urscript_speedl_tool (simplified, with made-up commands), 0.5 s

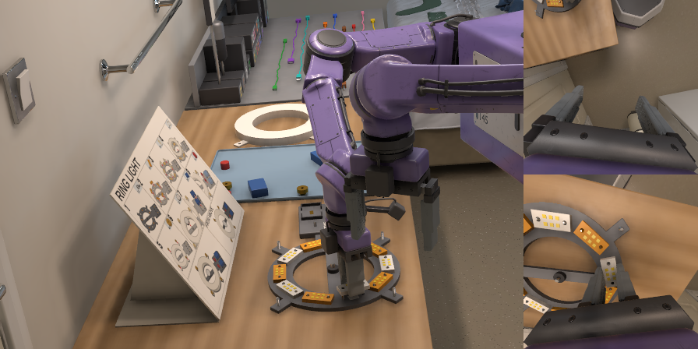R 65 831 1325, 0 100 0, 28 0 -96, 23. L 114 587 1054, 0 100 0, 88 0 -48, 94. Base. Camera 868, -5 41 91, 99 12 0

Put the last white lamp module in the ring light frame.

right: speedl(in_tool([-0.001, -0.001, 0.024, 0.00, 0.00, 0.00]), a=5)
right: rq_move(209)
left: speedl(in_tool([0.000, 0.000, 0.000, 0.00, 0.00, 0.00]), a=5)
left: rq_move(0)
set_base([0.000, 0.000, 0.000])
